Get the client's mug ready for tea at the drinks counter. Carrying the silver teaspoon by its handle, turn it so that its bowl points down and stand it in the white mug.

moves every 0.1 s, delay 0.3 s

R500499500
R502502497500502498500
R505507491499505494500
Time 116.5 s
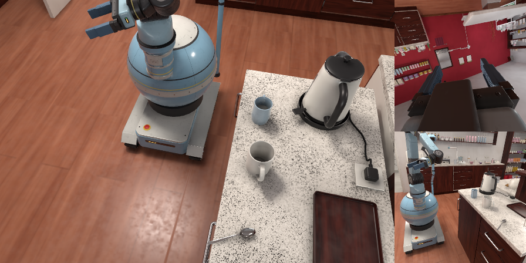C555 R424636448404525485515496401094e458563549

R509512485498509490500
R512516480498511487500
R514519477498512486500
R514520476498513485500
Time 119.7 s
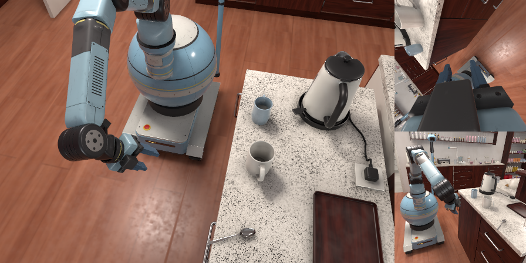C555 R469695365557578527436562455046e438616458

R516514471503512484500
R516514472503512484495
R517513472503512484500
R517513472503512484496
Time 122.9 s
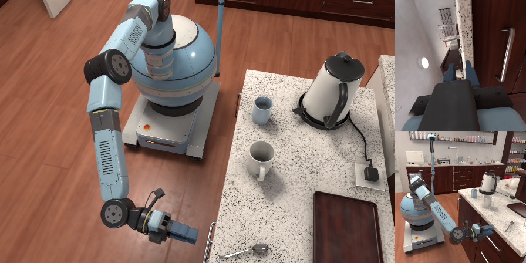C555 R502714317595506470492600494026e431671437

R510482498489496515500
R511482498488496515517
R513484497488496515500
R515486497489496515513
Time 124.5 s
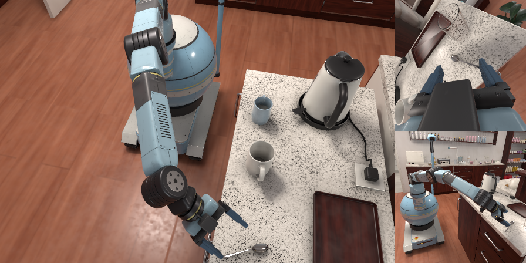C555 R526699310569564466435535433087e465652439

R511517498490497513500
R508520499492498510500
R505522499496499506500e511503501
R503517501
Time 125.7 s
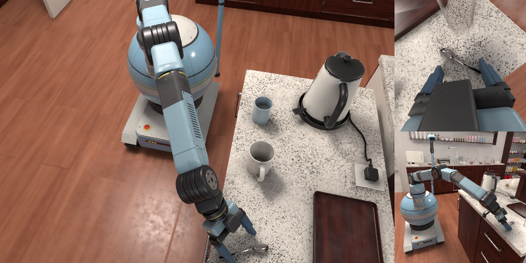C555 R532715311551574456435500424084e477649442

R496499513506500506500
R496499513506500507473
R500500513506500507500
R501499512505500507483
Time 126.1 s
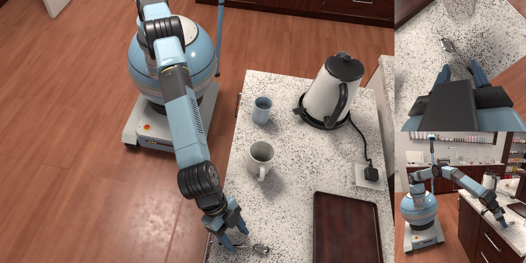C555 R530715315545580461435500424048e479645443

R502499509504500505500
R502499507502500503500
hold
hold
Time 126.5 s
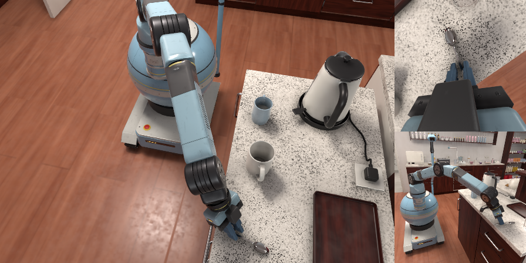C555 R530716320537587468435500424017e483643445

hold
R501498501
R501498500500499501500
R503497498495497504500
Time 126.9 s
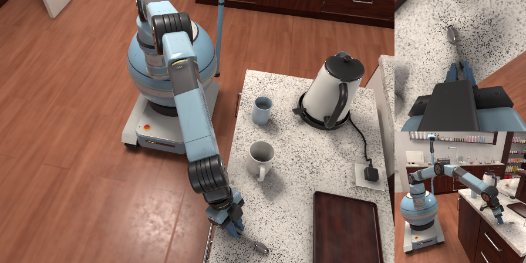C555 R530716321536588469435500424017e484643446

R505496496490495508496
R507495496488494509500
R506498496489494509492
R503498497493497505500
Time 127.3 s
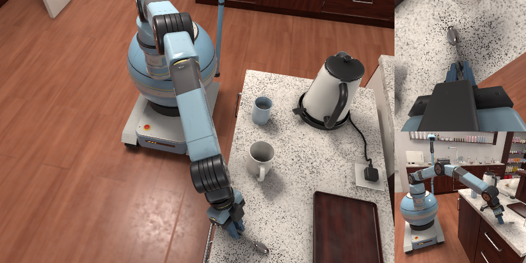C555 R531716320533588466437494422017e485643446

R502499500
hold
R501499501500500500497
hold
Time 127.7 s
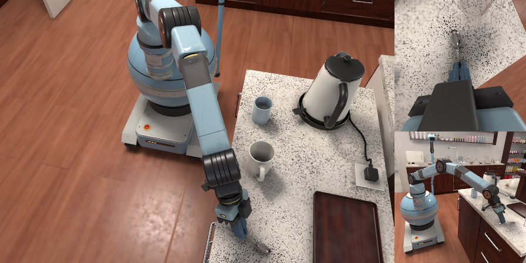C555 R533715318527586457444478420007e490639449

hold
R498490504500499501500
R495479507500497503500
R492466509499493507500
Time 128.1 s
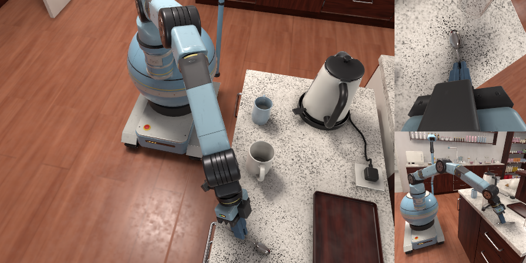C555 R533715318527586457444478421007e490639449

R491462509499489511500
R492461511499487513500
R494463512499486514500
R496465514499486514500
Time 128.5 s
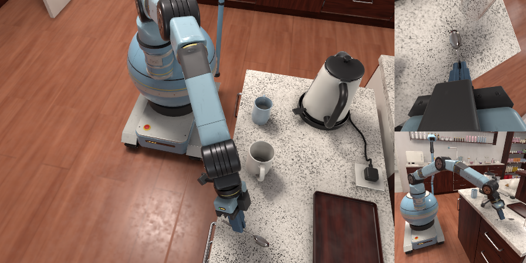C555 R530706321524588458451474417007e489634451

R498467515499486514500e509484513
R499469517499486514500e510483515
R501471518499486514500
R502473519499486513500
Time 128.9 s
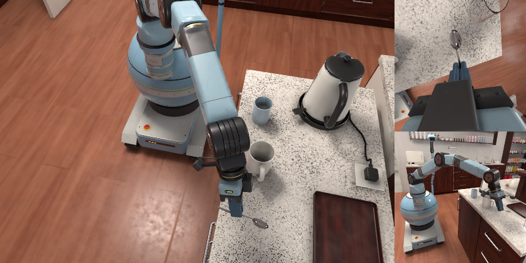C555 R528692326514591461476465410007e490626455

R504476520499487513500
R505477522499487514500
R507479523498486514500
R508481524498486513500
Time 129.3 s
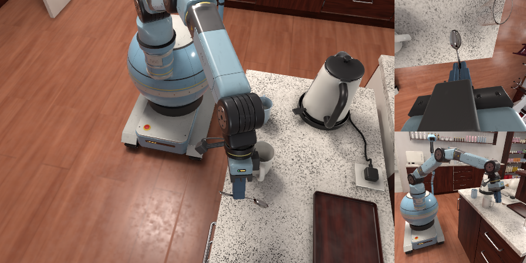C555 R528680334504592461502461408007e494619462

R509483524499486513500
R509486525499486514500
R511488526499486514500
R512490526499487514500
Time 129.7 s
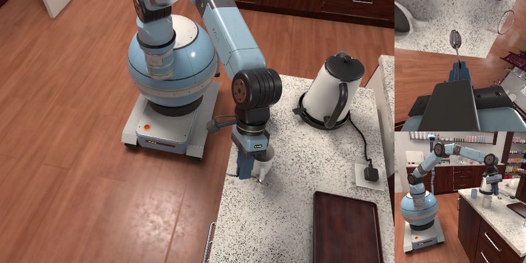C555 R531672343494591459529462412007e498610471

R512493526499487514500
R513495527499486513500
R513496528499486513500
R513500527499487513500
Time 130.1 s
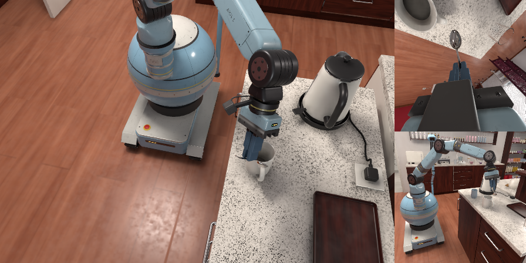C555 R536668354484588456553470421007e502602480

R512502525499488513500e513490523
R509502519499490510500
R507501514499494506500
R501501506500497503500
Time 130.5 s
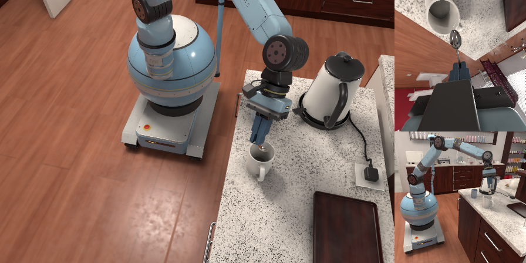C555 R542668365477584450573481434007e506596490

R502500503
hold
hold
R503508499499497503500
